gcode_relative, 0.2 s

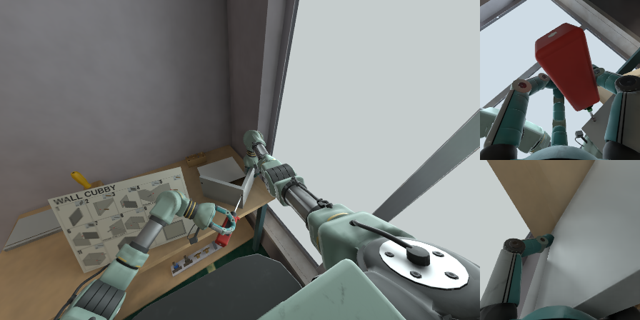R 628 -365 859, 0 -1 -100, 71 70 -1, 8, tips 0 -18 145, 2 7 145, -7 7 142. L 375 -140 926, -46 -74 -49, 31 38 -87, 25, tips 0 49 146, 9 -3 140, 1 -2 142. Base. Head -26 41. Camera 101 -37 1507, 68 -33 -66, -44 -90 0

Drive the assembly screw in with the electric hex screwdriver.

T1 G91 G1 X-1.1 Y0.6 Z1.0 A0.0 B0.0 C0.0 S50.2
T2 G91 G1 X0.8 Y-0.7 Z0.2 A0.0 B0.0 C0.0 S36.1
